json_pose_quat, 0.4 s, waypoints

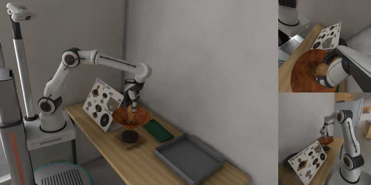R 516 -255 257, 0 -23 -97, 0 97 -23, 54, tips 28 28 177, 34 102 178, 8 105 178, -14 61 79, -31 60 72. Camera -58 -1252 905, 48 77 -42, 86 -50 8
{"arm": {"position": [0.516, -0.255, 0.257], "rotation": [0.002, 0.000, -0.993, 0.115], "gripper": 0.054, "thumb": [0.028, 0.028, 0.177], "index": [0.034, 0.102, 0.178], "middle": [0.008, 0.105, 0.178], "ring": [-0.014, 0.061, 0.079], "little": [-0.031, 0.060, 0.072]}}

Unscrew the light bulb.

{"arm": {"position": [0.518, -0.256, 0.256], "rotation": [0.034, -0.256, -0.959, 0.114], "gripper": 0.069, "thumb": [0.024, 0.019, 0.177], "index": [0.034, 0.113, 0.178], "middle": [0.008, 0.113, 0.178], "ring": [-0.014, 0.060, 0.081], "little": [-0.031, 0.060, 0.076]}}
